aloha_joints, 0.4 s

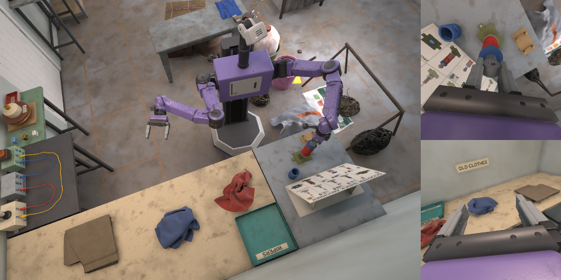R joints 99 -11 -95 136 -75 145 -154, 384 -562 319, 97 -24 -9, -24 -97 4, 94. L joints 131 43 55 80 83 111 -138, 558 285 247, 0 0 -100, -76 65 0, 31. Torso joints 679. Base. Camera 995 -277 1488, -41 0 -91, 17 98 -8
[2.291, 0.743, 0.964, 1.403, 1.452, 1.940, -2.408, 0.33, 1.727, -0.185, -1.663, 2.375, -1.313, 2.527, -2.679, 1.00, 0.679, 0.000, 0.000, 0.000]

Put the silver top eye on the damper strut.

[2.289, 0.747, 0.964, 1.409, 1.451, 1.933, -2.411, 0.49, 1.728, -0.184, -1.664, 2.375, -1.316, 2.531, -2.682, 1.00, 0.679, 0.000, 0.000, 0.000]
